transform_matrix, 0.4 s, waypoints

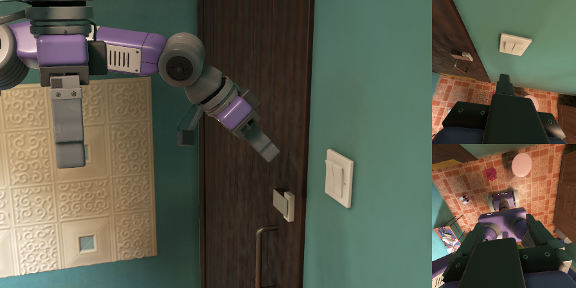R 294 -45 1445, 0 0 -100, 0 -100 0, 94. L 626 188 1347, 68 0 -74, 0 -100 0, 0. Camera 294 -662 1601, 26 93 -25, 96 -27 0
right matrix: 1.000 0.000 0.001 0.294 0.000 -1.000 0.000 -0.045 0.001 0.000 -1.000 1.445; gripper: 0.094
left matrix: 0.736 0.002 0.677 0.626 0.001 -1.000 0.002 0.188 0.677 -0.001 -0.736 1.347; gripper: 0.000

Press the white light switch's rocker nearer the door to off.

right matrix: 1.000 0.000 0.000 0.294 0.000 -1.000 0.000 -0.045 0.000 0.000 -1.000 1.445
left matrix: 0.684 0.010 0.729 0.656 0.007 -1.000 0.008 0.184 0.729 0.000 -0.684 1.344
